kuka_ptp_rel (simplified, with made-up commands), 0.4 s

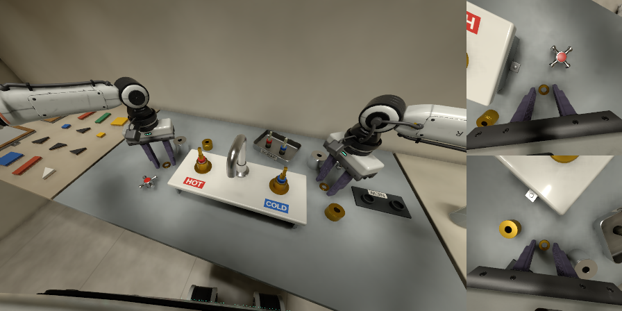R joints 100 54 -107 105 -87 80 -59, 450 -267 15, 0 0 -100, 95 32 0, 45. L joints 100 49 -109 93 96 -79 61, 497 284 15, 0 0 -100, -34 94 0, 45. Torso joints 273. Base. Camera 150 7 443, 69 6 -73, 9 -100 0

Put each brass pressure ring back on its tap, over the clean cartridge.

R: PTP_REL {A1 -0.17, A2 -0.04, A3 -0.06, A4 -0.01, A5 -0.12, A6 -0.14, A7 0.07}
R: GRIP(13.8)
L: PTP_REL {A1 -0.18, A2 0.00, A3 -0.04, A4 -0.07, A5 -0.11, A6 0.15, A7 -0.05}
L: GRIP(13.8)
